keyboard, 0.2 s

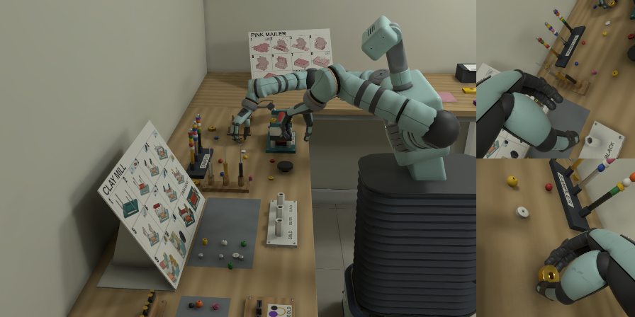R -6 765 1796, 0 100 0, -77 0 -63, 20, tips 13 23 104, 20 55 105, 6 57 105. L 153 555 1311, 0 100 0, 86 0 -52, 40, tips 12 -13 104, 20 -66 105, 5 -66 105. Base. Camera 783, -1 43 90, 100 2 0

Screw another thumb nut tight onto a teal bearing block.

R> d3 r26 w2 q2 x15 L> x1
